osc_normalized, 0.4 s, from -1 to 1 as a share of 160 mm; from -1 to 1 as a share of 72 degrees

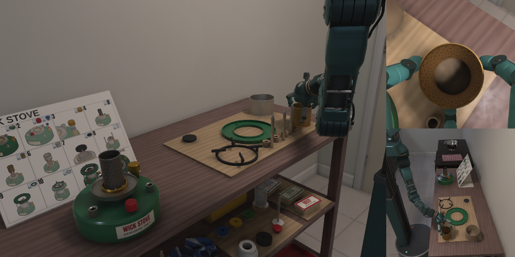R 430 -404 74, 38 -43 -82, -92 -20 -33, 84, tips 0 -51 153, 44 25 152, -43 25 153. Base. Camera -282 750 557, 72 -57 -39, -64 -77 -6

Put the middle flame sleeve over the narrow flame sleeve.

[-0.004, 0.004, 0.127, 0.000, 0.000, 0.000, 0.18, 0.000, 0.036, -0.006, -0.042, -0.024, -0.012, 0.034, -0.019, -0.011, 0.000, 0.000, 0.000]
